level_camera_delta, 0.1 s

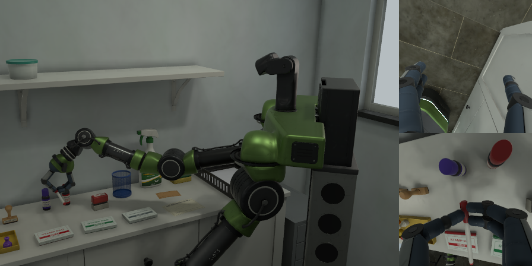R -537 652 1469, -24 97 -4, 83 23 50, 3, tips 0 -10 129, 12 10 131, -12 10 130. L -471 995 958, -5 100 0, -71 -4 70, 126, tips 0 75 145, 12 -74 147, -12 -74 147. Camera 1549, 0 27 96, 100 -2 0

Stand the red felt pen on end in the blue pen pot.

R500475499500500500497t500508496i500492495m500496498 L500474500
